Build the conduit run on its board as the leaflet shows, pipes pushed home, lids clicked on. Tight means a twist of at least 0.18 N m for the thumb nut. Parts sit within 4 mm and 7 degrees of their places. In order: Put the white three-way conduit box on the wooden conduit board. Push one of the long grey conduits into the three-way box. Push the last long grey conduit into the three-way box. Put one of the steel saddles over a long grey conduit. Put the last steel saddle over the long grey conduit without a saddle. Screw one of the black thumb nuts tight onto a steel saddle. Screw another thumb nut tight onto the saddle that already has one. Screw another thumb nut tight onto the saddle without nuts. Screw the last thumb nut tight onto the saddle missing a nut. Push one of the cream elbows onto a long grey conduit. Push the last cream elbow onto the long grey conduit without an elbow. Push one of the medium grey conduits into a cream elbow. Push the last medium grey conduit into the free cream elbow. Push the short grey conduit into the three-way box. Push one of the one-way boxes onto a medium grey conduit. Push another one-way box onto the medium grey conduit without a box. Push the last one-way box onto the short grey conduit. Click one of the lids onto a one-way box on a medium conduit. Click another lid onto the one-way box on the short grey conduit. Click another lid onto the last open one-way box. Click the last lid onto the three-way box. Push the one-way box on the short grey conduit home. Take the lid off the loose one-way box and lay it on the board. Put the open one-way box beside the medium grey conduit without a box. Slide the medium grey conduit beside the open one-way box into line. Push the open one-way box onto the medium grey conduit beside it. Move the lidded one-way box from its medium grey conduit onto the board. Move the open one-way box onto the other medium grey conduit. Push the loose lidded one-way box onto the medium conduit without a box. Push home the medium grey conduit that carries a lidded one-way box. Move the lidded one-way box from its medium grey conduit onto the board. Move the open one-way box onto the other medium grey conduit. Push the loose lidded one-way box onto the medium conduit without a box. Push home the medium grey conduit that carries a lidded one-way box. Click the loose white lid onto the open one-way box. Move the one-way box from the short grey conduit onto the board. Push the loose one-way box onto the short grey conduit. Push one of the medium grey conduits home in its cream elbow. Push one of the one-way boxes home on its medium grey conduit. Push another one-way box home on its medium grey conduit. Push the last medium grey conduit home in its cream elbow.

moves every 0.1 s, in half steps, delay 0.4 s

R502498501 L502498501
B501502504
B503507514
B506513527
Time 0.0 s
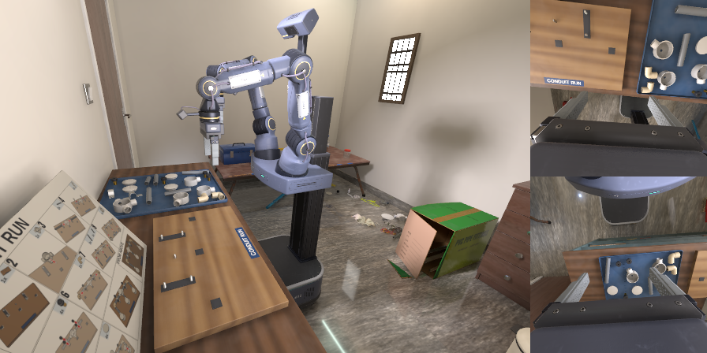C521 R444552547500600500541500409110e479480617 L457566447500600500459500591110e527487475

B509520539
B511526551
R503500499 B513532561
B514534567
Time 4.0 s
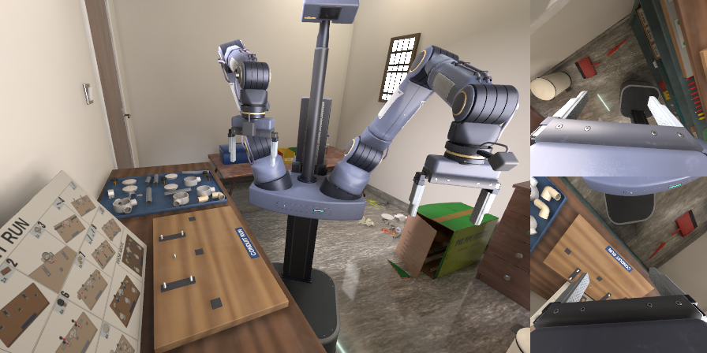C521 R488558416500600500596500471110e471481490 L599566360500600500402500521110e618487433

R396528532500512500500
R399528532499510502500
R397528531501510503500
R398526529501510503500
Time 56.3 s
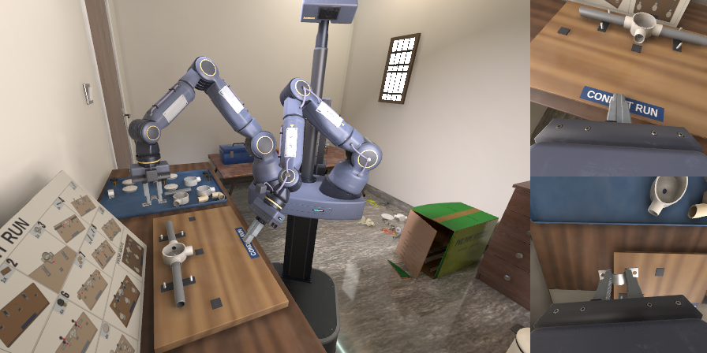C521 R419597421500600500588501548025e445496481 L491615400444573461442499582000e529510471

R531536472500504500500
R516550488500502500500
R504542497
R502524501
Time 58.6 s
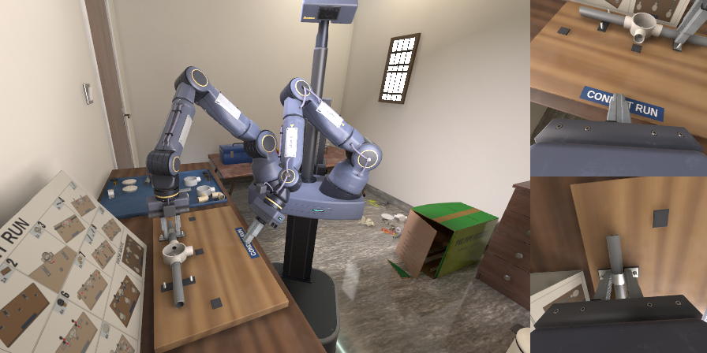C521 R433615405500600499591500541025e440505464 L491615400444573461442499582000e529510471

R502500501500500500505
hold
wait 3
R503492499
R504468500
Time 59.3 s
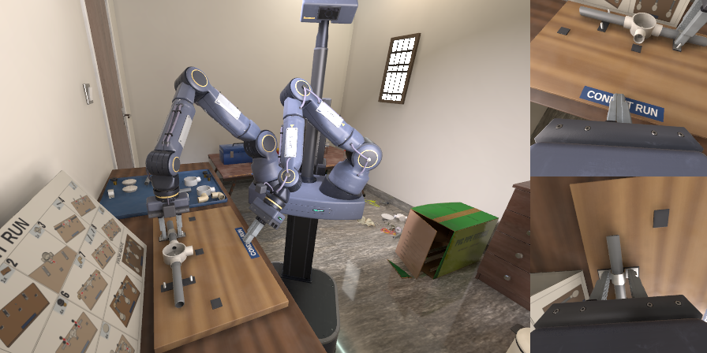C521 R433615405500600499591500541030e440506464 L491615400444573461442499582000e529510471

R501444503500500500509
R489434512499506502500e512474536
R471444525500514500500
R447462544500524500500
R430484558500530500500
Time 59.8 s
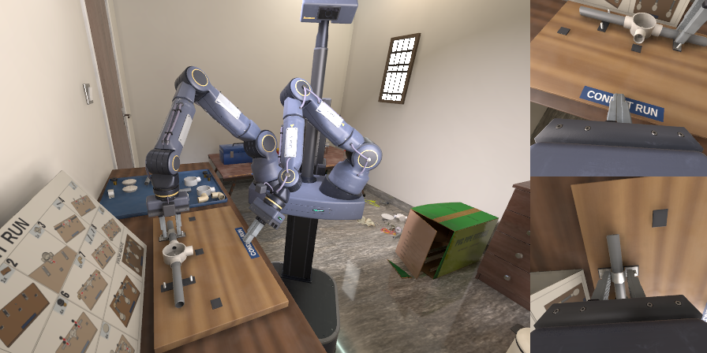C521 R434610404500600499591500541030e442503467 L491615400444573461442499582000e529510471

R421494566500534500500
R417496569502536501500
R415496568502538501500
R414494570500538500500
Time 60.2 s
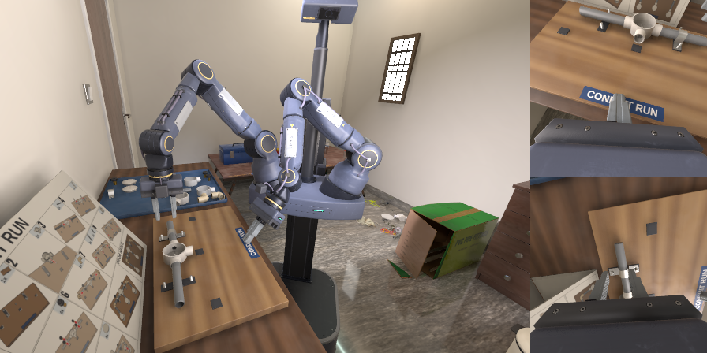C521 R425600412500600499596500528039e444498476 L491615400444573461442499582000e529510471

R418494567500536500500
R417496569500536500500
R418496567500536500500
R417496569502538501500
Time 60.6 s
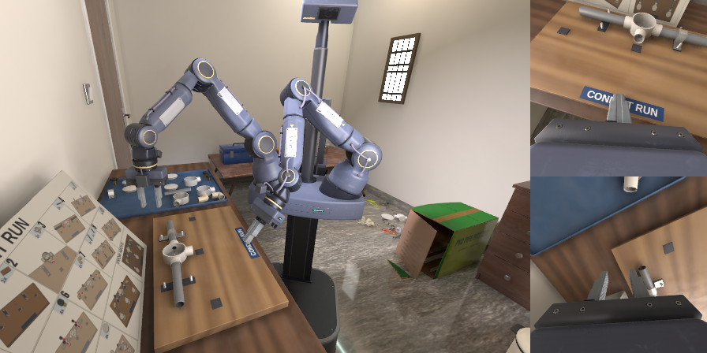C521 R407600427500600500600500501039e443498482 L491615400444573461442499582000e529510471

R417494569501538503500
R417494569499536502500e472528519
R418496567500536500500
R417496569502536501500
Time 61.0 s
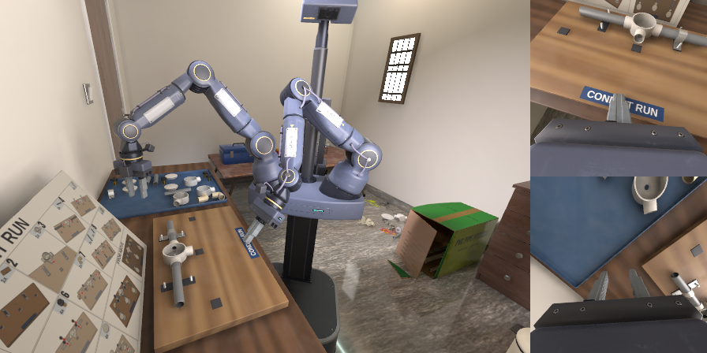C521 R389599442500600499597499474039e440500485 L491615400444573461442499582000e529510471

R417494569502536501500
R419494565499536502500
R415496568499538502500
R418496567500536500500
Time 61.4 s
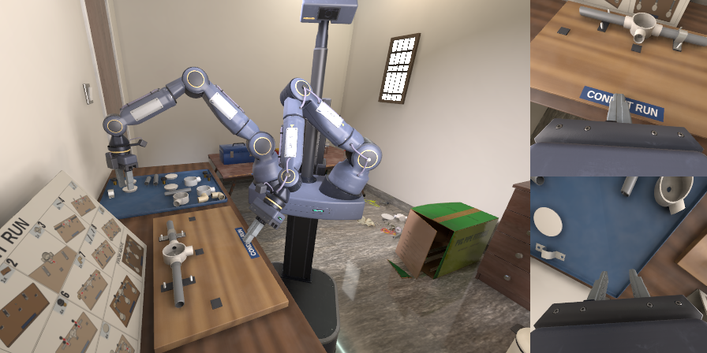C521 R368598459500600500583500445039e433507488 L491615400444573461442499582000e529510471

R425502562502532501500
R438510551501528503500
R460532535499518502500
R482550517499508502500
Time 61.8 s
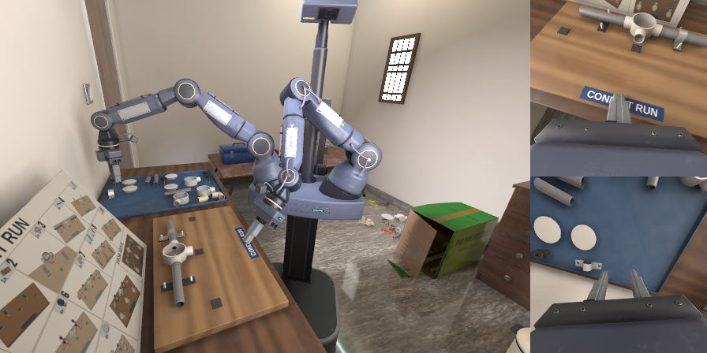C521 R352597472500600500568500426039e425520490 L491615400444573461442499582000e529510471

R494546503
R500528500502502501500
R503514499
hold
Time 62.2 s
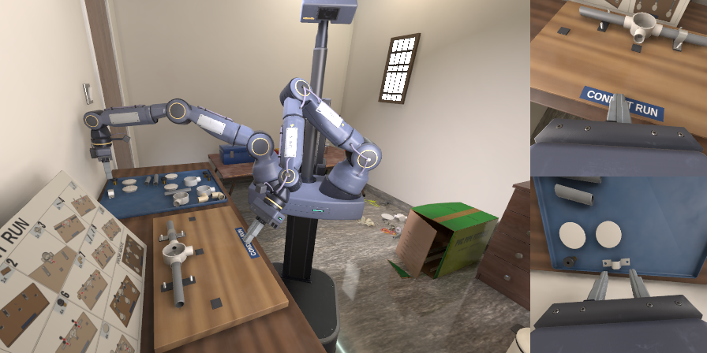C521 R341604482500600500554500416039e418535490 L491615400444573461442499582000e529510471

R504502500
hold
R502498501
hold
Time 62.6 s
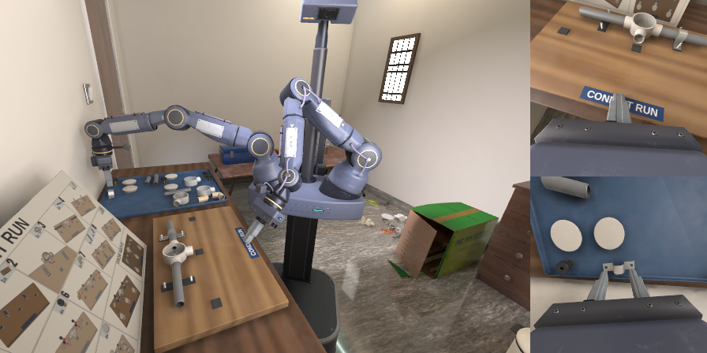C521 R340609482500600500553500415039e418537490 L491615400444573461442499582000e529510471

hold
hold
R504518500
R504538502
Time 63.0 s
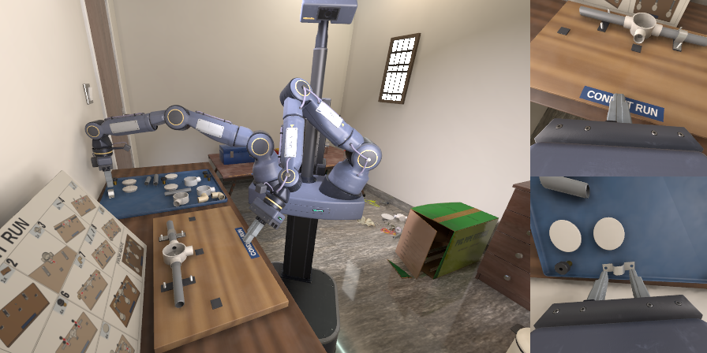C521 R340609482500600500553500415039e418537490 L491615400444573461442499582000e529510471

R504542502
R502534501
R502522501
R502512501
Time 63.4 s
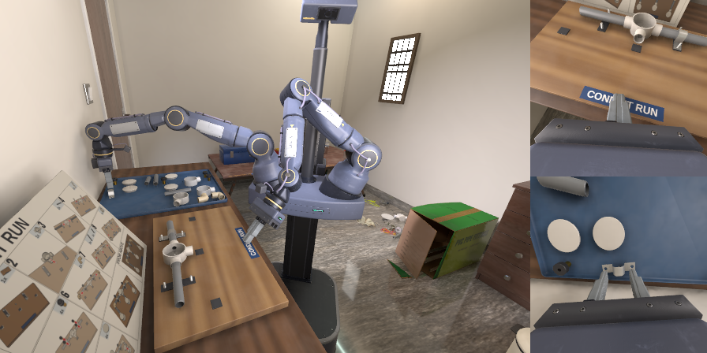C521 R340613482500600500553500415039e417539490 L491615400444573461442499582000e529510471

R503504499
hold
hold
R502498501500500500462
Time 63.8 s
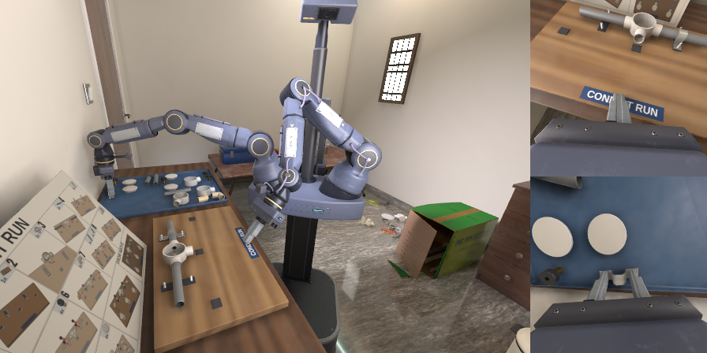C521 R340619482500600500553500415039e416542490 L491615400444573461442499582000e529510471

hold
hold
R504498500
hold
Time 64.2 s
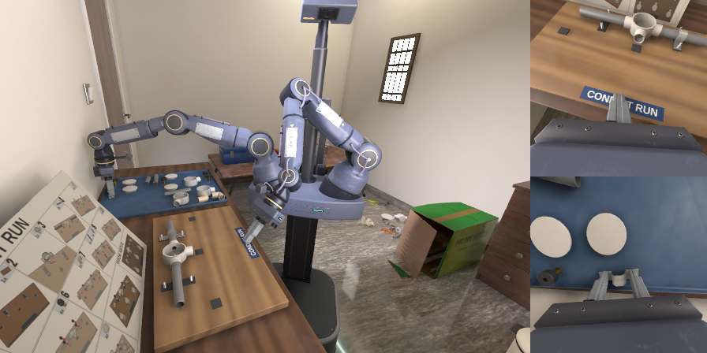C521 R340619482500600500553500415039e416542490 L491615400444573461442499582000e529510471

hold
hold
hold
R503468499
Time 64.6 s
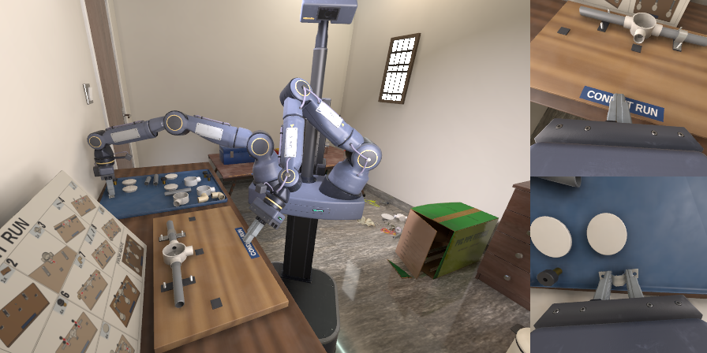C521 R340619482500600500553500415025e416542490 L491615400444573461442499582000e529510471

R504436500
R509416496499498502500
R516416488500494500500
R536436467500488500500
R558466447500482500500
R575482434500478500500e538422498
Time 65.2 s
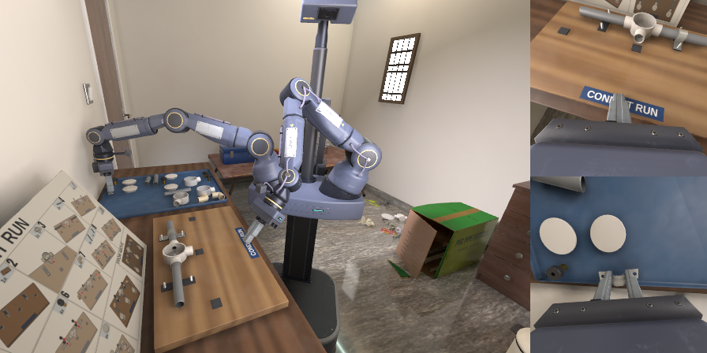C521 R340610482500600500553500415025e418536490 L491615400444573461442499582000e529510471

R581490426501474498500
R582492424500474500500
R583494422498474499500
R582492424498474499500
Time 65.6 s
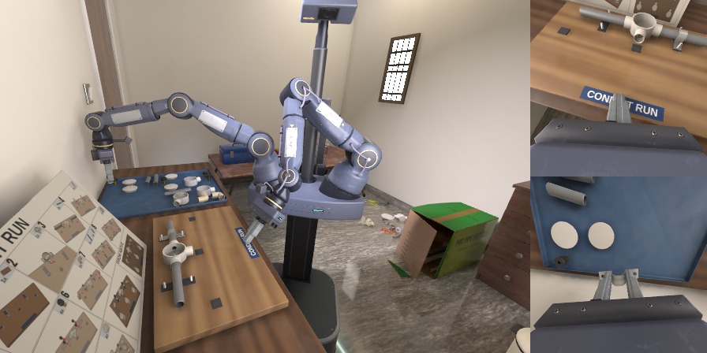C521 R349599474499600500562501421025e425519489 L491615400444573461442499582000e529510471

R582494424501474498500
R581494426501474498500
R582494424500472500500
R581492426500474500500
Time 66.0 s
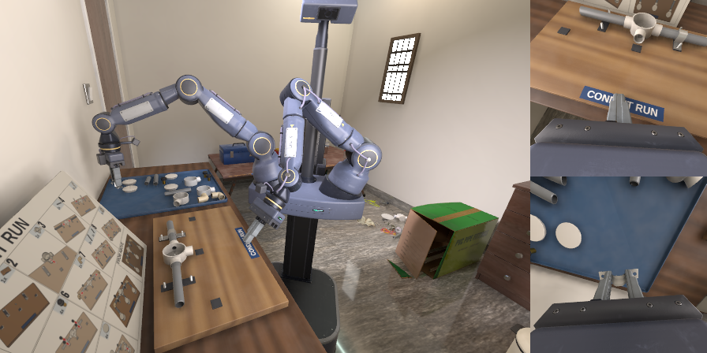C521 R366598456499600500576500435025e433507486 L491615400444573461442499582000e529510471

R580492423500474500500
R580496423500474500500
R580496423500474500500
R581494421498472499500
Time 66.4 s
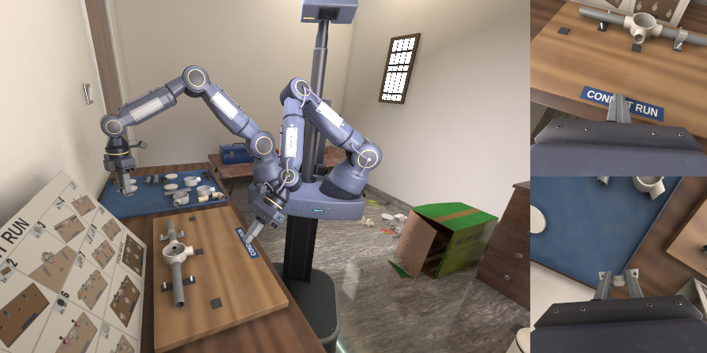C521 R385597437500600500589501454025e439501482 L491615400444573461442499582000e529510471

R578494424498472499500
R578496424500474500500e501508469
R576498423500474500500
R577498421500472500500
